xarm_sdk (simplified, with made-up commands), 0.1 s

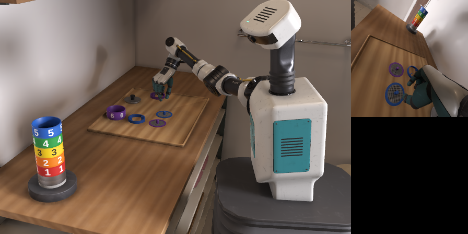R 398 -661 891, 0 0 -100, 64 77 0, 12, tips 15 28 124, 15 65 126, 6 43 74, -10 40 66, -21 39 60. Base. Camera 286 959 1543, 3 -91 -42, -100 -5 4
arm.set_servo_cartesian([397.8, -660.7, 890.8, 179.9, -0.2, 140.0])
arm.set_gripper_position(105)
arm.move_thumb(15.0, 27.6, 124.5)
arm.move_index(15.0, 65.4, 125.6)
arm.move_middle(6.3, 43.5, 74.2)
arm.move_ring(-9.6, 40.4, 66.1)
arm.move_little(-21.3, 39.4, 59.6)
base.move(0.0, 0.0, 0.0)

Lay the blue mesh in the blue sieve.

arm.set_servo_cartesian([396.1, -661.9, 876.9, 180.2, -0.2, 140.0])
arm.set_gripper_position(103)
arm.move_thumb(14.9, 27.4, 124.8)
arm.move_index(14.7, 66.0, 125.7)
arm.move_middle(6.2, 43.3, 74.1)
arm.move_ring(-9.7, 40.6, 66.2)
arm.move_little(-21.0, 39.5, 60.0)
